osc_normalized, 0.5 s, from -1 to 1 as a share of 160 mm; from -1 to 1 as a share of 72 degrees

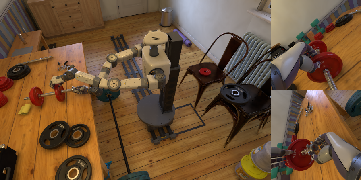R 753 49 850, 100 1 0, 1 -87 -49, 39, tips 14 27 123, 22 77 125, 3 84 125, -12 76 122, -28 78 109. L 866 38 925, 40 -9 -91, -90 14 -41, 19, tips 15 -33 123, 19 -68 126, 4 -66 126, -14 -65 122, -28 -61 109. Base. Camera 374 1033 1806, -9 -66 -74, -98 20 -6

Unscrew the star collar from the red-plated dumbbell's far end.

[-0.169, -0.016, 0.024, 0.000, 0.000, 0.000, 0.51, 0.000, 0.000, 0.000, -0.006, 0.005, -0.003, 0.000, 0.000, 0.000, 0.000, 0.000, 0.000, 0.000, 0.000, 0.000, 0.000, 0.000, 0.000, 0.000, 0.000, 0.000, 0.04, 0.001, 0.276, 0.061, 0.000, -0.216, 0.027, -0.006, -0.170, 0.025, -0.003, -0.135, 0.007, -0.007, -0.126, 0.003, 0.000, 0.000, 0.000]
